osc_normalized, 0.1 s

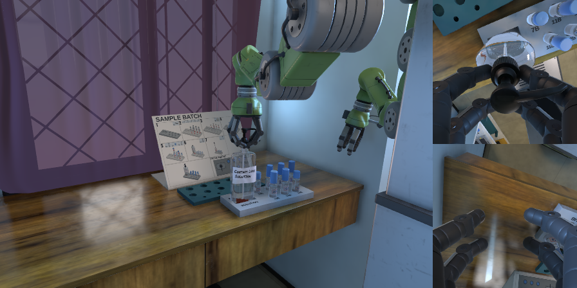R 357 -350 921, 18 9 -98, -39 92 1, 41, tips 19 -29 146, 18 29 147, -18 29 146, -18 -29 146. L 412 76 973, 0 0 -100, -39 -92 0, 24, tips 19 20 146, 18 -20 145, -18 -7 141, -18 7 141. Base. Camera -331 592 1206, 85 -47 -25, -48 -88 1

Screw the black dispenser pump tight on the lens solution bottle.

[0.000, 0.000, 0.000, 0.000, 0.000, 0.000, 0.35, 0.000, 0.000, 0.000, 0.000, 0.000, 0.000, 0.000, 0.000, 0.000, 0.000, 0.000, 0.000, 0.011, 0.016, 0.000, 0.000, 0.000, -0.303, 0.86, 0.000, 0.000, 0.000, 0.000, 0.000, 0.000, 0.000, 0.000, 0.000, 0.000, 0.000, 0.000, 0.000, 0.000, 0.000]
